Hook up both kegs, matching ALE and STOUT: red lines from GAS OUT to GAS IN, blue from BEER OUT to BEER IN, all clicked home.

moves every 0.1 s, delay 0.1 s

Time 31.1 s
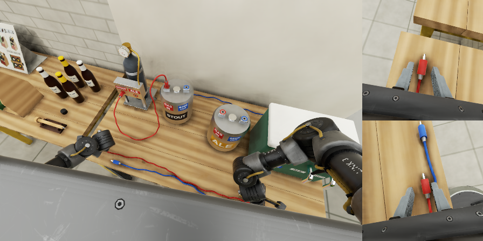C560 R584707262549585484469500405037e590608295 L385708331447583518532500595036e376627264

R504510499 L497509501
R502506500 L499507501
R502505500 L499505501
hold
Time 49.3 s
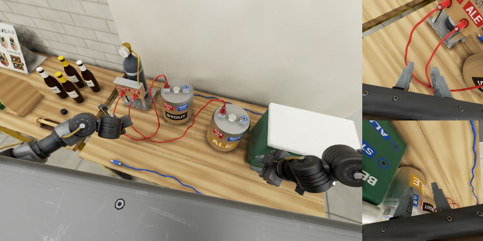C560 R568664294478590538442519421036e644578258 L426676348484582555591491540036e372620279

R532526456490493485500 L495516465498482499500
R534526457490494485500 L495518465498482500500
R535526458490494485500 L495517467498483500500
R536527460490494484500e498506503 L496517468498483500500
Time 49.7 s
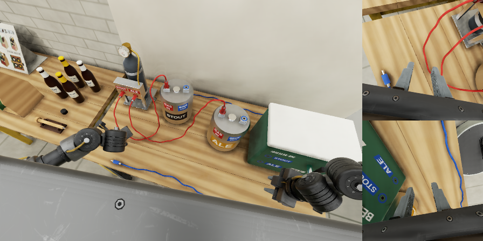C560 R581673276494597523454518413036e646579254 L423682333472584547579491561036e375625270

R536527461490495484500e494508510 L495516469497483500500
R536526464489496484500e493514509 L494516471497483500500
R535526467488496484500e489520511 L494517473497483500500
R533525471488497485500e485521515 L494516476497482500500
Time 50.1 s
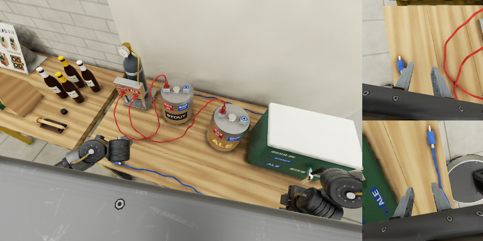C560 R595684260514599509464514408036e644583255 L421688321463585536561493579036e378629262

R531524475488498485500e482525516 L494516479497482501500
R529522479488499485500e478527519 L494516482497483501500
R524521484489499486500e478526520 L493516486497485501500
R519520489491499489500 L494517491498488501500
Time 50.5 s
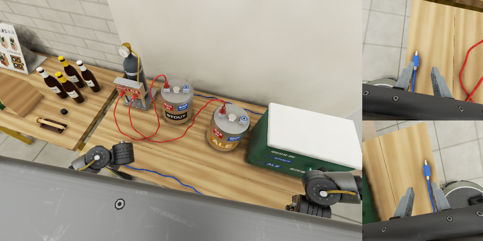C560 R608693250534594494469505405036e638592260 L419694313455586522540497592036e383633256

R512516493494500493500 L495514495499492501500
R505509497
R501503499
L500501500
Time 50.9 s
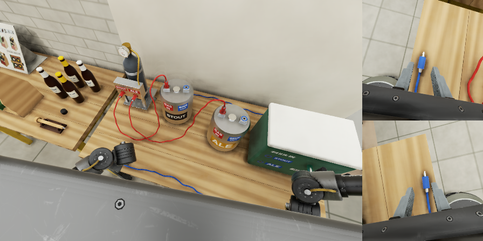C560 R612697248541590487470500405036e633598264 L417698311452586517531499595036e385635254

hold
R500502500499500500500 L500502500
R500504500498502497500 L498507501500500501500
R501507499498503494500 L496513501500500502500
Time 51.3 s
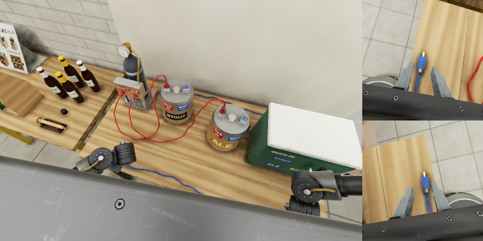C560 R612698248542590486469500405036e633598264 L417698311452586517531499595036e385635254

R502516497496505490500 L494520502501500502500
R503524495495506488500e466527518 L493524503501500502500
R504526495496505491500e472522513 L493522503
R505522496498503495500 L495516502
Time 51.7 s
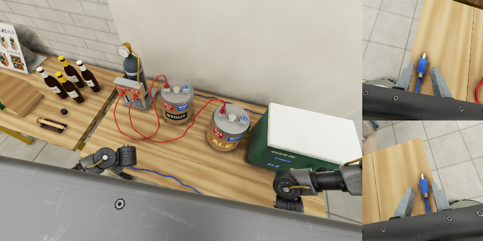C560 R613705246552583478462499407036e623606270 L414706312449584517531499595036e384633260

R505516497 L497511500
R504511498 L498509500
R502507499 L498507500500500500500
R501504500 L498504501
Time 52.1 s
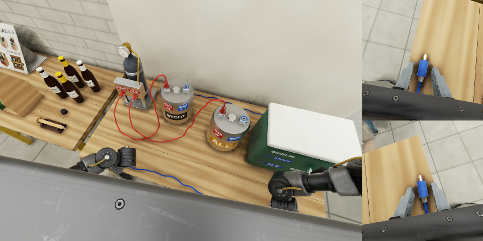C560 R614710245554581476461499408036e619610270 L413711312449584517531499595036e383632264

hold
hold
hold
R500501500500500500464 L500502500500500500464
